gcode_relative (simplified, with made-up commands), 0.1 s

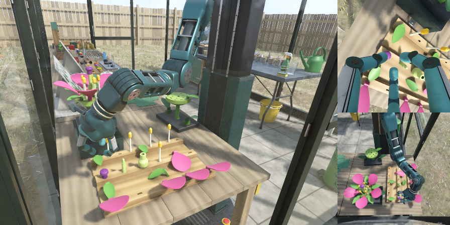R 534 99 141, -7 -38 -92, -100 4 6, 27, tips 0 -22 153, 19 11 153, -19 11 153. Base. Camera 672 646 509, -53 -74 -41, -83 56 4

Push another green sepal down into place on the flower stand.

G91 G1 X6.9 Y8.1 Z-7.1 A-1.4 B0.7 C3.8 S27.9
